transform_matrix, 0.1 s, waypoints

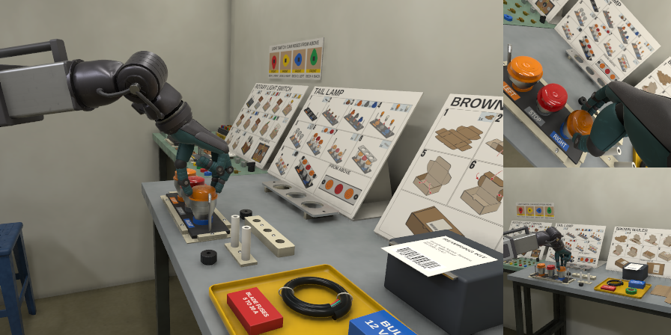R 702 -37 80, 1 -1 -100, 89 46 1, 41, tips 15 16 122, 23 72 123, 7 72 123, -7 29 64, -17 31 57. Base. Camera 727 -732 282, 9 97 -23, 100 -9 3
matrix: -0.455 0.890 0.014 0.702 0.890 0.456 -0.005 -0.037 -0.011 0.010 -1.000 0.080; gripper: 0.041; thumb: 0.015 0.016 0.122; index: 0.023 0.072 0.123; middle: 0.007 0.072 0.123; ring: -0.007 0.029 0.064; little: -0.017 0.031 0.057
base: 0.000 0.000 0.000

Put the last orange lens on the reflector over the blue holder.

matrix: -0.463 0.886 0.012 0.702 0.886 0.464 -0.006 -0.037 -0.011 0.008 -1.000 0.082; gripper: 0.045; thumb: 0.015 0.014 0.122; index: 0.023 0.074 0.123; middle: 0.007 0.075 0.123; ring: -0.008 0.028 0.063; little: -0.016 0.031 0.058
base: 0.000 0.001 0.000
